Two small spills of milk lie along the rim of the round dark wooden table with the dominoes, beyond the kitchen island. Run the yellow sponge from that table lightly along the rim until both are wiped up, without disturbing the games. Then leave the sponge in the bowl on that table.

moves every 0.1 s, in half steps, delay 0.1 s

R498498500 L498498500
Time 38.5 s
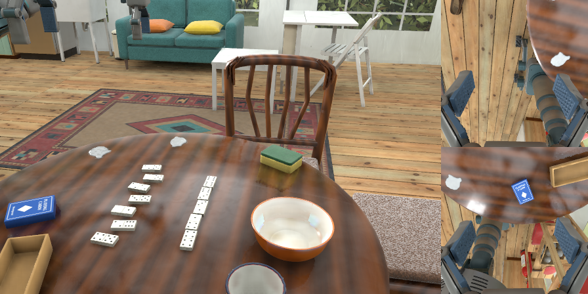C527 R418527412500600500497500400096e372486348 L441547520500600499497499400096e387505578

R498504500e518524497 L498502500e510520498
R498516500e540566490 L500516500e520554499
R502534500500500502500e556600490 L500536500e528584501
R504548498e558612494 L502548500500500502500e530596501
R500556498e554614496 L500554500e528598499
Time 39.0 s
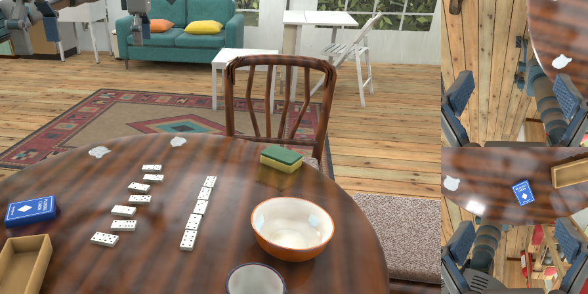C527 R419533412499600500497500400096e379498347 L442553520500600499497499400096e390516579

R498552500e548606500 L498552500e526590499
R496542500e542592504 L496544500e524580497
R496540500500500502500e536580504 L496540500e524576495
R496536500e526562503 L498534500e522570495
R496532500500500500500e518546501 L498532498e522568493
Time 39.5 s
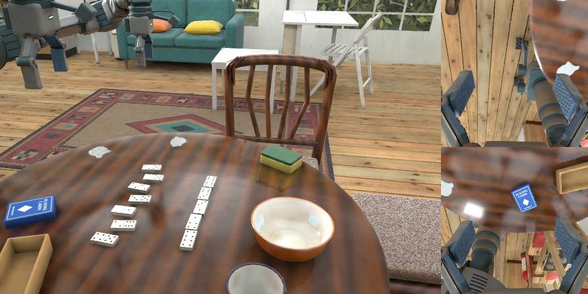C527 R419547412499600500497500400096e390525346 L442567520499600499498499400096e396540579

R494526500e512534499 L496524498e520558493
R494512500500500498500e508524502 L494510500502500498500e516536495
R494498500 L494498500
hold
hold
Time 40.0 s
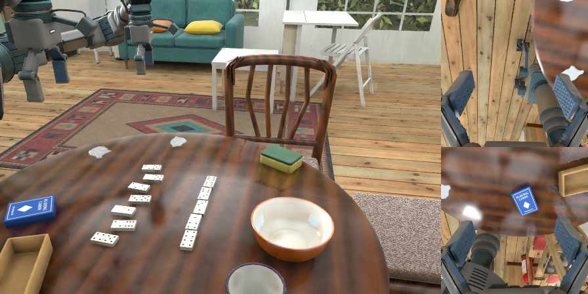C527 R419551412500600500497500400096e393533346 L442571520500600500497500400096e400552579

hold
hold
B501502498
B503509490
B505519480
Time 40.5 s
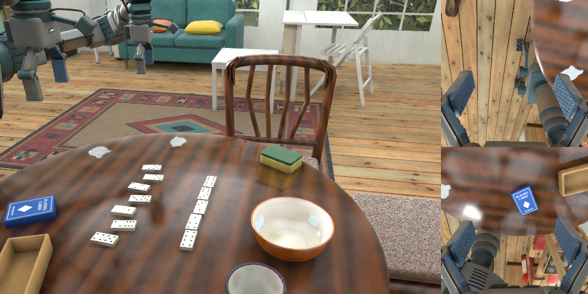C527 R418551412500600500497500400096e393533346 L442571519500600500497500400096e400552579

L500500506498500500500 B508529470
B511538460
B514546451
B517551444
B519556438
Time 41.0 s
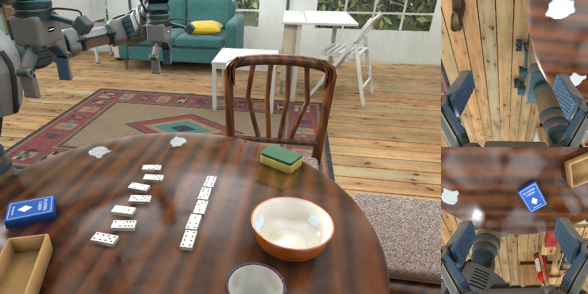C527 R417551417500600500482500402096e384533355 L456571520500600499482499402096e420552585

B520559434
B522562431
B522563431
B521562432
B520561434
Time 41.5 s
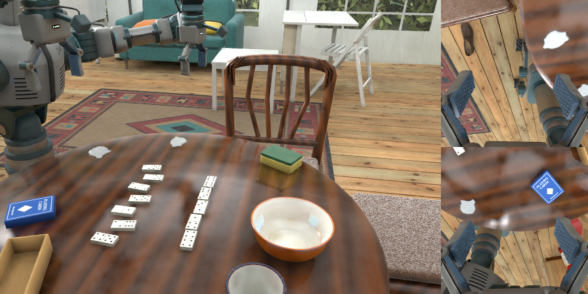C527 R417551425500600500458500409096e369533373 L481572515500600499458499409096e462552586

B519556439
B517551444
B514544452
B512537460
B509528469
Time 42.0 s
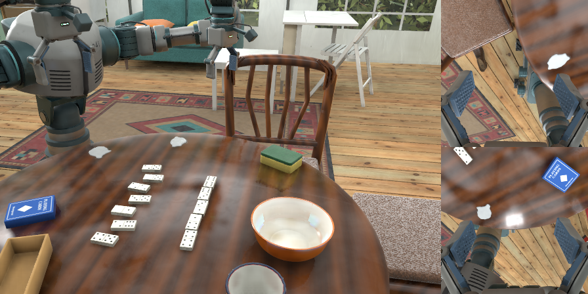C527 R419551433500600500439500421096e359533392 L501572507499600499440499420096e499552579

B506519479
B502509490
hold
hold
hold
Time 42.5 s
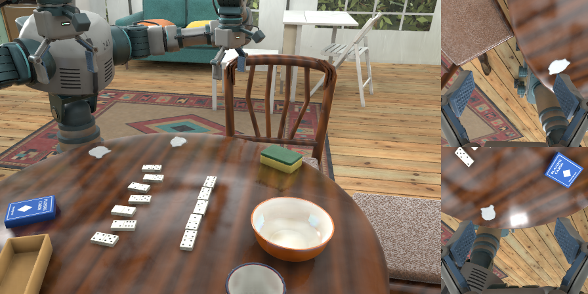C527 R419551434500600500435500424096e357533398 L504572503500600499435499424096e509551574

hold
hold
hold
hold
hold
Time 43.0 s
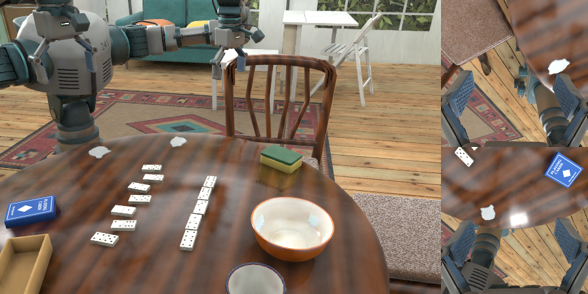C527 R419551434500600500435500424096e358533398 L505572503500600499435499424096e509552576

hold
L511508482e499488488
L526520461e499478478
L540530442e498474462
L547536428500500500500e496468450
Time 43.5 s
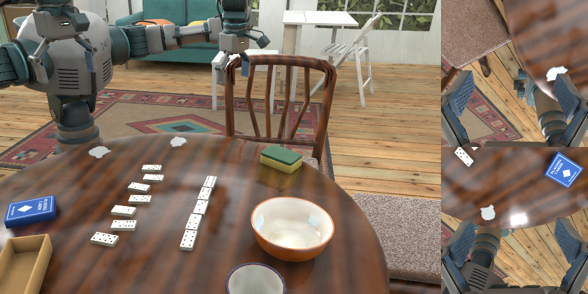C527 R419551434500600500435500424096e358533398 L509575498499600500435499424096e509549574

L553540422e495476432
L555542420498498498500e495498424
L555542420
L555542422
L553544422498500498500
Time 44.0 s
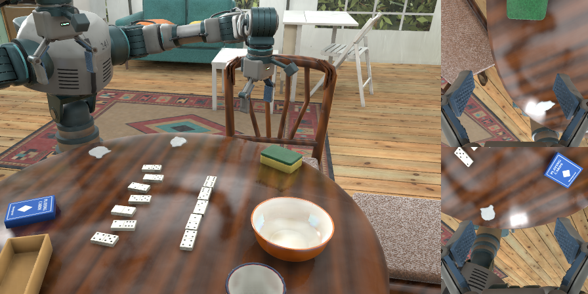C527 R419551434500600500435500424096e358533398 L524587476499600500436500423096e508546556

L551542426
L540534440
L526522459
L513510479
hold
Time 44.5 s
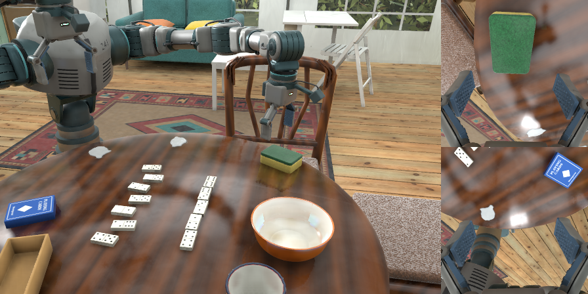C527 R419551434500600500435500424096e358533398 L536597461499600501436500423096e502550534

hold
hold
hold
hold
L496494504
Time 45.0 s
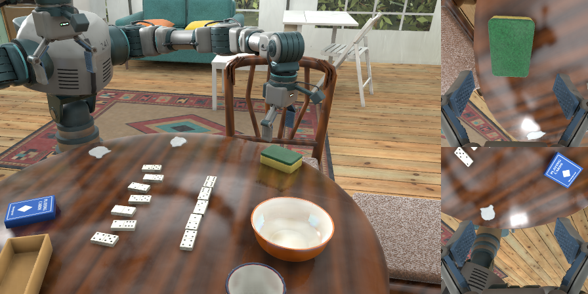C527 R419551434500600500435500424096e358533398 L536597460500600500436500423096e502550533

L496494506
hold
hold
hold
L504516500
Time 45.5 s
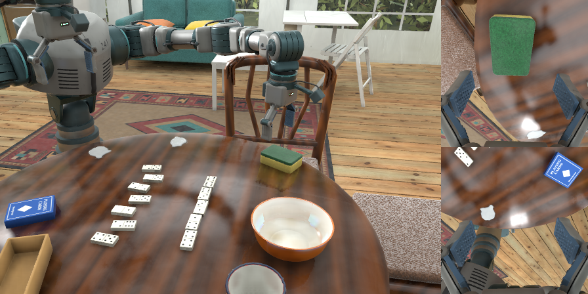C527 R419551434500600500435500424096e358533398 L536597461500600500436500423096e502550534

L512538497
L514554497
L512558499
L506552500
L502540502
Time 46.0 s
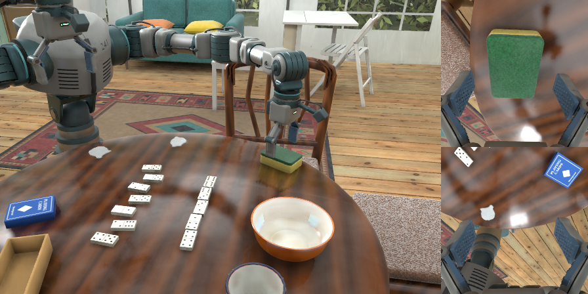C527 R419551434500600500435500424096e358533398 L539609460500600500436500423096e501555531

L498520502
hold
hold
hold
hold
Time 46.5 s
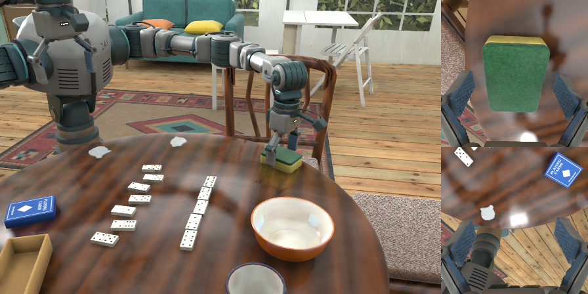C527 R419551434500600500435500424096e358533398 L539614460500600500436500423096e501558531

L500496502500500500460
L500496500500500500460
L500496500500500500460
L500496502500500500462
L500496502
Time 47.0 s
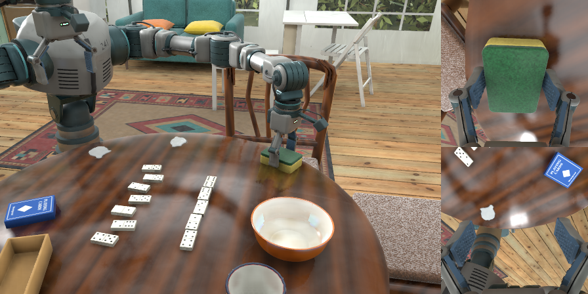C527 R419551434500600500435500424096e358533398 L540613459500600500436500423061e501558530

L498496502
L490480508
L479458517500502500500
L457446532500512500500
L436452545500522500500
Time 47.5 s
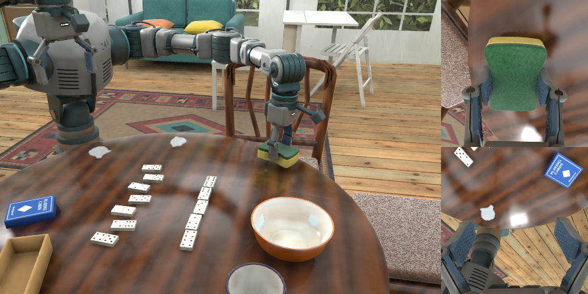C527 R419551434500600500435500424096e358533398 L537608461500600500435500424051e502556533

L426472551500530500500
L422494553500534502500
L420504553500536502500
L420504551502538502500e510502550
L418504551502538502500
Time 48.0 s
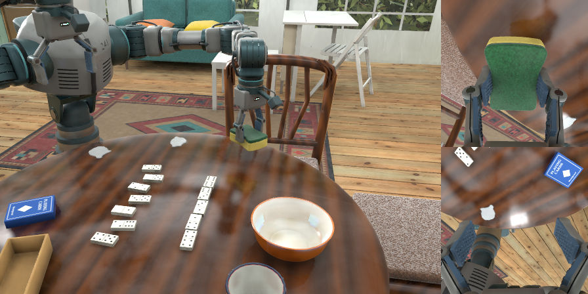C527 R419551434500600500435500424096e358533398 L516604474501600499415501447051e508554553

L420504551502538502500
L422504551502536502500
L426504547502534502500
L440504539500528502500
L457502528500520502500
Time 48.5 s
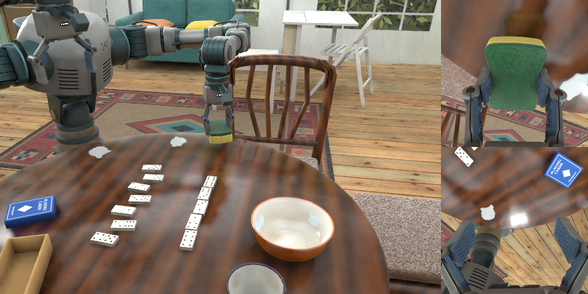C527 R419551434500600500435500424096e358533398 L495606487501600500402501478051e509555565

L477500515
L492498506502504502500
L498498502
hold
hold
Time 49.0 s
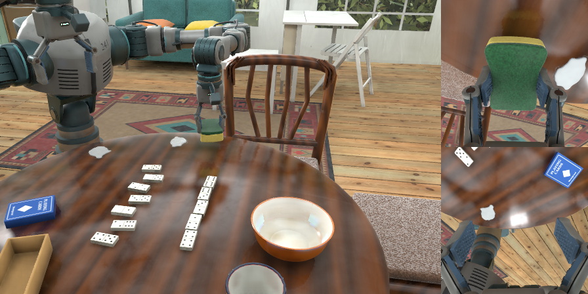C527 R419551434500600500435500424096e358533398 L491606489500600500401500485051e510556567

hold
hold
L498496500
hold
hold
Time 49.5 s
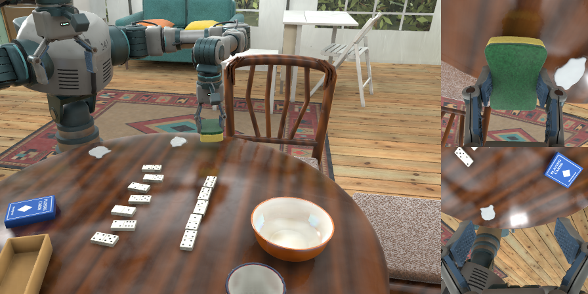C527 R419551434500600500435500424096e358533398 L491606489500600500401500485051e510556567

L500498500
hold
L488506503500498500500
L472520505
L458528506500498500500e500510490
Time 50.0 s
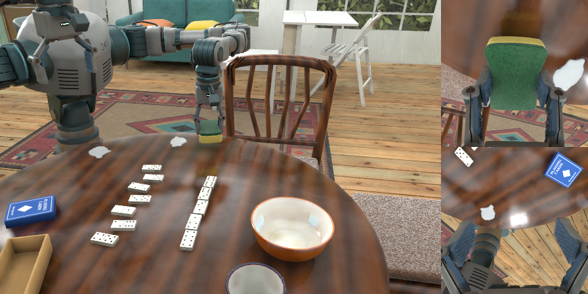C527 R419551434500600500435500424096e358533398 L489607489500600500401500484051e510556567

L450530504500496500500e499510486
L444522504500496500500
L440510507500496500500
L438502507500496500500
L438500505500494500500
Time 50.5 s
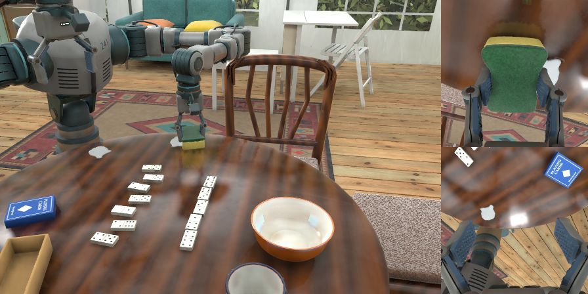C527 R419551434500600500435500424096e358533398 L475613490501600500402501481052e509558563

L436500503500494502500
L436500501500494502500
L436500499500492502500
L436500499500492502500
L436500497500490500500
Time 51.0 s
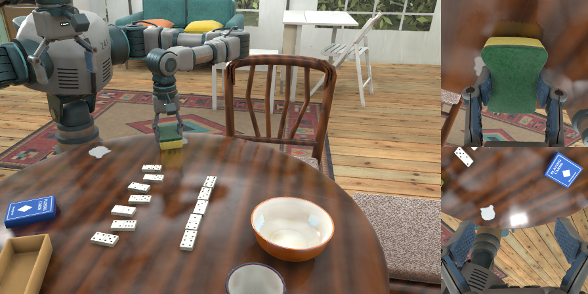C527 R419551434500600500435500424096e358533398 L458613490500600500403500474052e508559553

L438500493500490500500e486496445
L437500489500490502500
L437498489500490502500
L437498487498488502500
L437500483498488502500
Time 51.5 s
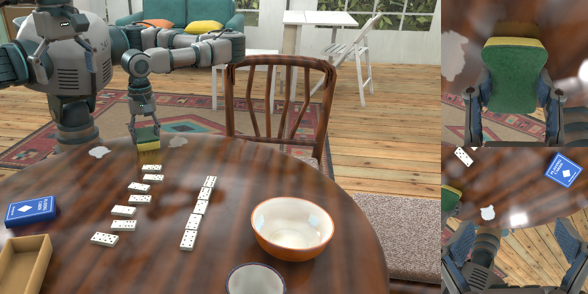C527 R419551434500600500435500424096e358533398 L441613487501600500406501465052e504558538

L439500481500486502500
L441500478500486500500
L441500476498486500500
L441498476498484502500
L443498472498484502500
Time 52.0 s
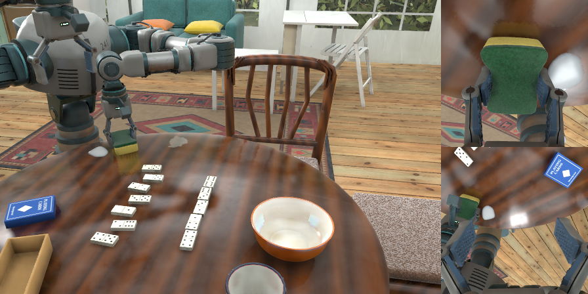C527 R419551434500600500435500424096e358533398 L425613481501600500412501453052e495558521

L445500470498484502500
L445500468500482502500
L447500466500482502500
L453492468498484500500
L461480474498486500500
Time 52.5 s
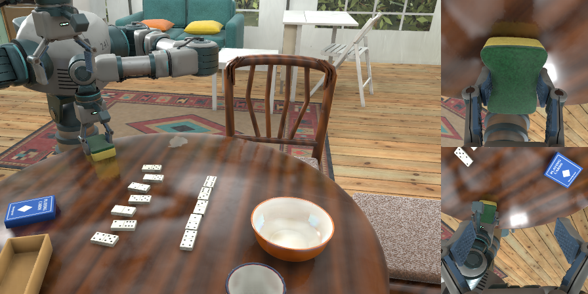C527 R419551434500600500435500424096e358533398 L411613472500600501421501439052e484558507

L483462475498490502500
L517444475
L539442476
L539456480498502500500
L528472489
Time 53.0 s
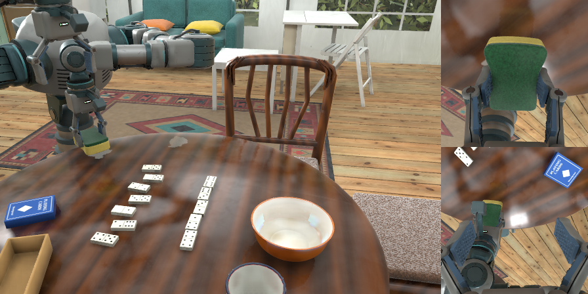C527 R419551434500600500435500424096e358533398 L413602465500600500424500435051e481553504

L510486496
L502496500
hold
hold
hold
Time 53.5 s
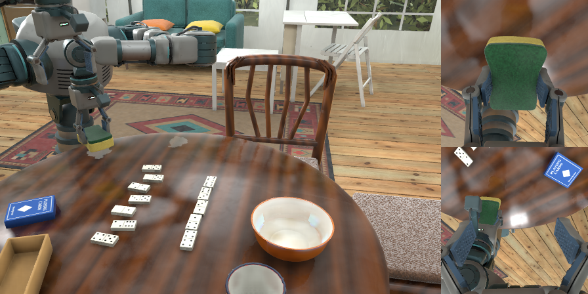C527 R419551434500600500435500424096e358533398 L415600464500600500424500435051e482551506

hold
L500498504
hold
hold
hold
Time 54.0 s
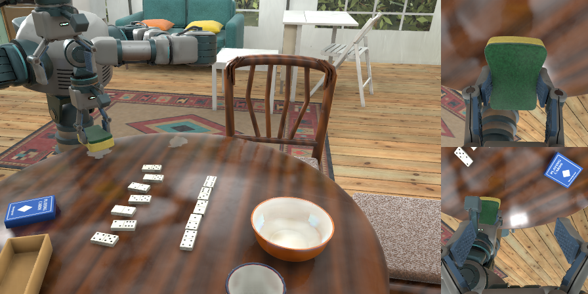C527 R419551434500600500435500424096e358533398 L415600464500600500424500435051e483551506

B504498495
B515493481
B528485463
L500500492502500500500 B537479451
B539478449
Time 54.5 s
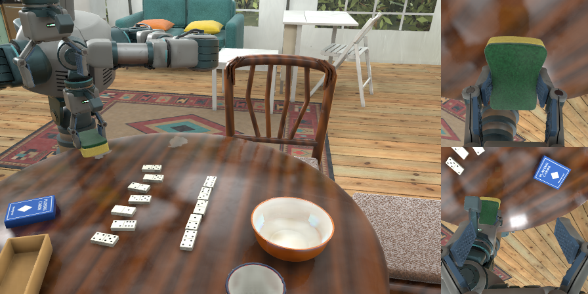C527 R415551423499600499429499429096e352533393 L414600453500600499419499441051e483551493

B534481455
B523488469
B509496487
hold
hold
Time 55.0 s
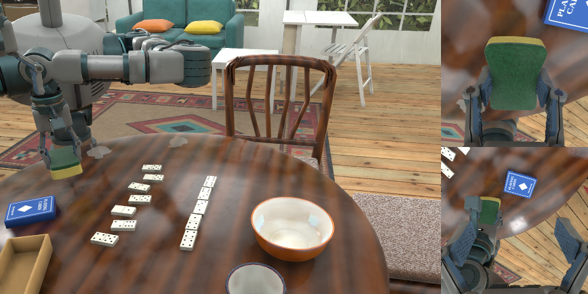C527 R404552402500600501422501438096e339533381 L407600433501600501413501451051e482551462

hold
hold
hold
L494498500
hold
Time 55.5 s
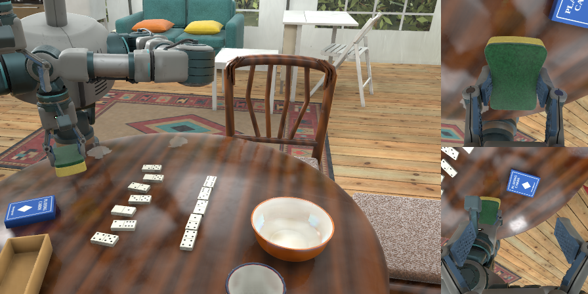C527 R406551404500600500422500438096e339533381 L408600434500600500413500451051e482551463

hold
hold
L524492493498500498500
L551486482494500498500
L575482471492500496500
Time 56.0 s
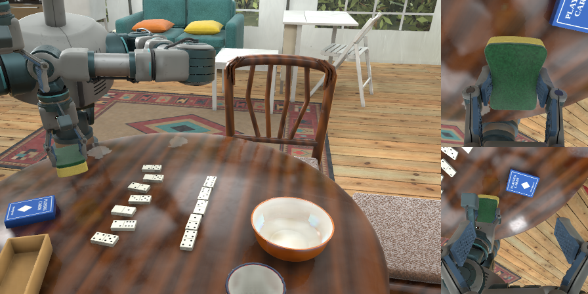C527 R405551404500600500422500438096e339533381 L411599433501600499413500451051e483551463

L591480466492500494500
L598476462490500494500
L598476462490500494500
L598476462490500492500
L598478460490500492500
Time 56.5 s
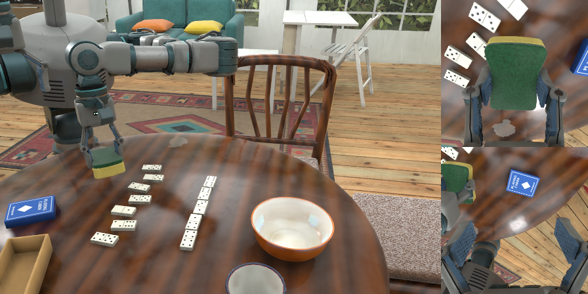C527 R406551404500600500422500438096e339533381 L437594423505599490413500451051e496549475

L598480460490500494500
L598480462490500494500
L600480460488500493500
L598482460488500493500
L598484460488500495500
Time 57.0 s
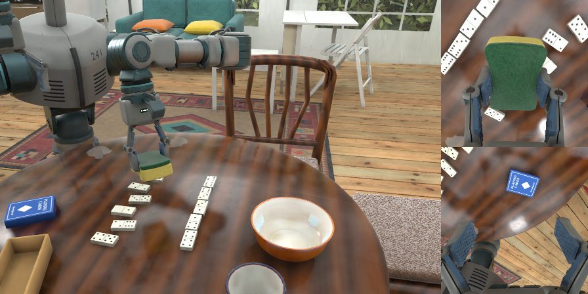C527 R405551404500600500422500438096e339533381 L465590411511598481413500451051e505548485

L598484460488498495500
L598486460490498492500
L600488460490500492500
L600488460488500493500
L598490460488500495500
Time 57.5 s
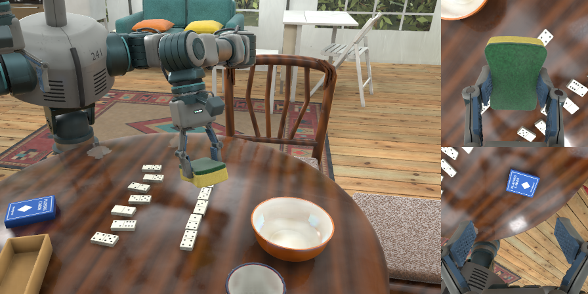C527 R405551404500600500422500438096e339533381 L493587400517595472413501451051e508549490

L598492460488500495500
L600492458488500493500
L598494458488500493500
L594502458488500495500
L575528463490500494500
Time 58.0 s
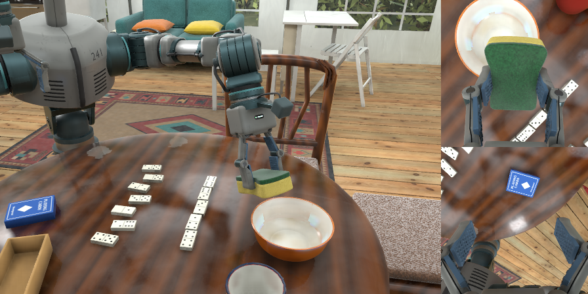C527 R405551404500600500422500438096e339533381 L522586389521591464413501451051e508550488

L553554470492500494500
L527568479
L510566490
L498554496
L496540500
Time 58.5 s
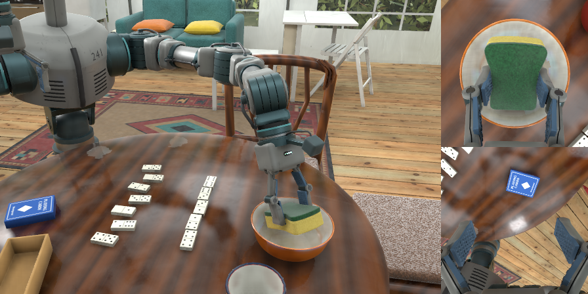C527 R406551404500600500422500438096e339533381 L532601383524589460413501451051e505557484

L496520500
hold
hold
L498496504
L500496504500500500524
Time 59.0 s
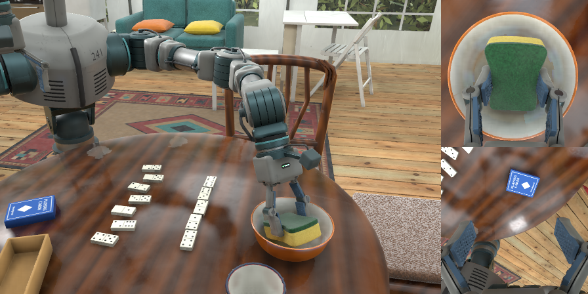C527 R406551404500600500422500438096e339533381 L532605382524588460413501451051e505560484

hold
L498494502
L498492502
L498490504
L493472512
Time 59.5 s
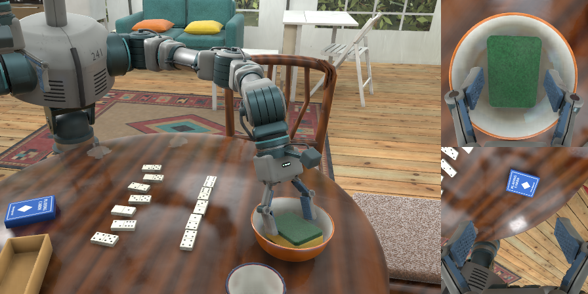C527 R406551404500600500422500438096e339533381 L532605382524588460413501451075e505560484

L487448523
L481426535
L474414541
L466410543
L462414544
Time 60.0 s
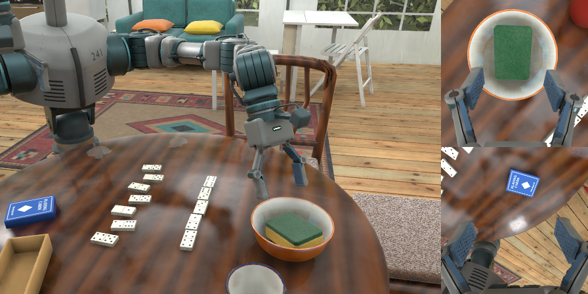C527 R406551404500600500422500438096e339533381 L527588389524588459413501451076e509553490

L467432535
L473452527
L485474515
hold
L498498502500500500500
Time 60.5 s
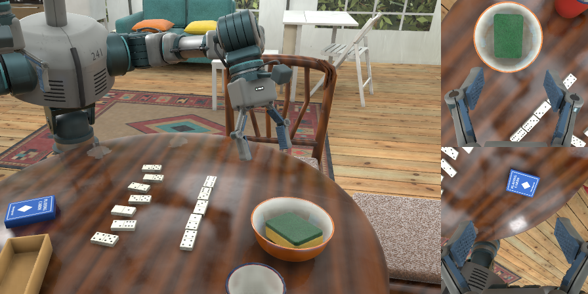C527 R406551404500600500422500438096e339533381 L520575396524588460413501451075e511546496

hold
L500496504
hold
hold
L498496500
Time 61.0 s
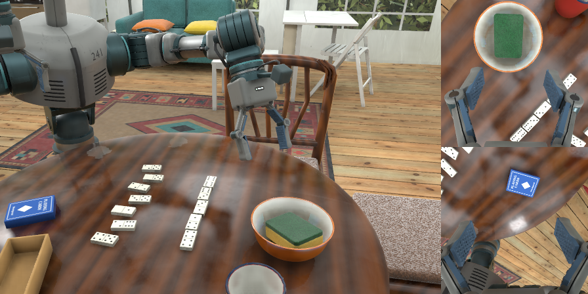C527 R406551404500600500422500438096e339533381 L520575396524588460413501451076e511546496

hold
hold
hold
hold
hold
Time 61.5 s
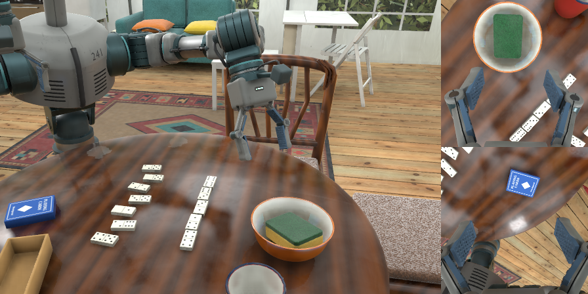C527 R406551404500600500422500438096e339533381 L520575396524588460413501451076e511546496

hold
hold
hold
hold
hold
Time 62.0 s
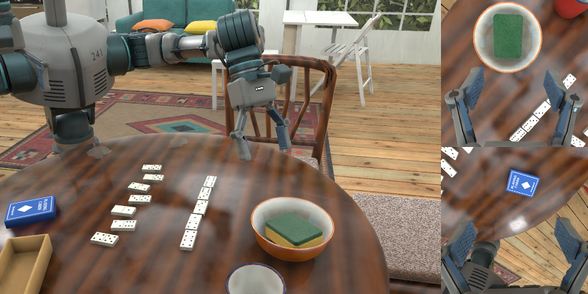C527 R406551404500600500422500438096e339533381 L520575396524588460413501451076e511546496

hold
hold
L498496502
hold
hold
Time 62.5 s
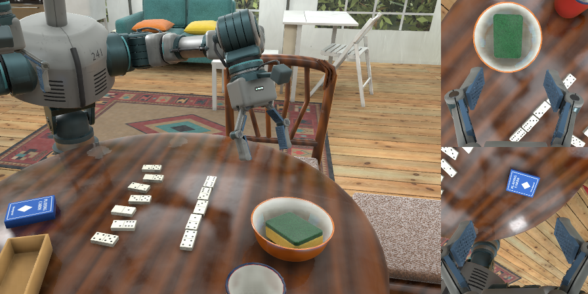C527 R406551404500600500422500438096e339533381 L520575396524588460413501451076e511546496

done
